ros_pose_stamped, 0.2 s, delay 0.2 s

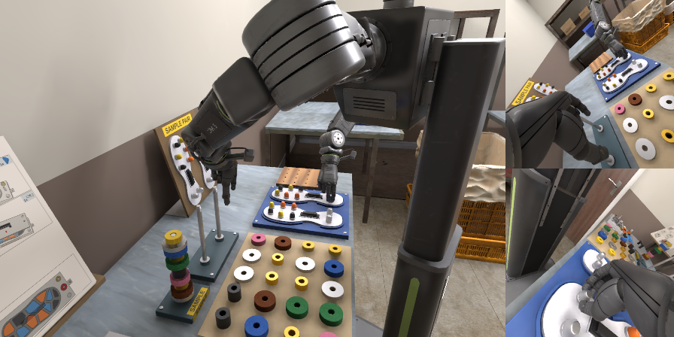R 223 -104 42, 0 -1 -100, -41 91 -1, 11, tips 12 26 104, 20 52 105, 5 49 105, -9 34 48, -18 34 43. L 263 341 238, 0 0 -100, -54 84 0, 38, tips 13 -5 104, 12 -73 105, 5 -36 63, -9 -33 55, -18 -33 50. Base. Camera -195 779 572, 61 -69 -40, -76 -65 -3
right_pose: {position: {x: 0.2231, y: -0.1036, z: 0.0422}, orientation: {x: -0.208, y: 0.978, z: -0.007, w: 0.000}}
right_gripper: {position: 0.0114}
right_thumb: {thumb_x: 0.0118, thumb_y: 0.0264, thumb_z: 0.1037}
right_index: {index_x: 0.0198, index_y: 0.0517, index_z: 0.1047}
right_middle: {middle_x: 0.0049, middle_y: 0.0490, middle_z: 0.1050}
right_ring: {ring_x: -0.0085, ring_y: 0.0340, ring_z: 0.0482}
right_little: {little_x: -0.0178, little_y: 0.0339, little_z: 0.0434}
left_pose: {position: {x: 0.2633, y: 0.3414, z: 0.2376}, orientation: {x: 0.280, y: -0.960, z: 0.002, w: 0.001}}
left_gripper: {position: 0.0377}
left_thumb: {thumb_x: 0.0126, thumb_y: -0.0046, thumb_z: 0.1043}
left_index: {index_x: 0.0124, index_y: -0.0735, index_z: 0.1052}
left_middle: {middle_x: 0.0055, middle_y: -0.0362, middle_z: 0.0626}
left_ring: {ring_x: -0.0088, ring_y: -0.0334, ring_z: 0.0552}
left_little: {little_x: -0.0183, little_y: -0.0326, little_z: 0.0499}
base: {forward: 0.0000, left: 0.0000, turn_left: 0.000}

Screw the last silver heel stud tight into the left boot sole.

right_pose: {position: {x: 0.2219, y: -0.1033, z: 0.0419}, orientation: {x: 0.126, y: 0.992, z: 0.002, w: 0.002}}
right_gripper: {position: 0.0000}
right_thumb: {thumb_x: 0.0139, thumb_y: 0.0390, thumb_z: 0.0997}
right_index: {index_x: 0.0188, index_y: 0.0460, index_z: 0.1029}
right_middle: {middle_x: 0.0048, middle_y: 0.0435, middle_z: 0.1028}
right_ring: {ring_x: -0.0085, ring_y: 0.0350, ring_z: 0.0472}
right_little: {little_x: -0.0178, little_y: 0.0349, little_z: 0.0424}
left_pose: {position: {x: 0.2634, y: 0.3408, z: 0.2379}, orientation: {x: 0.280, y: -0.960, z: 0.001, w: 0.001}}
left_gripper: {position: 0.0375}
left_thumb: {thumb_x: 0.0122, thumb_y: -0.0039, thumb_z: 0.1043}
left_index: {index_x: 0.0122, index_y: -0.0742, index_z: 0.1053}
left_middle: {middle_x: 0.0055, middle_y: -0.0362, middle_z: 0.0627}
left_ring: {ring_x: -0.0088, ring_y: -0.0334, ring_z: 0.0553}
left_little: {little_x: -0.0181, little_y: -0.0326, little_z: 0.0500}
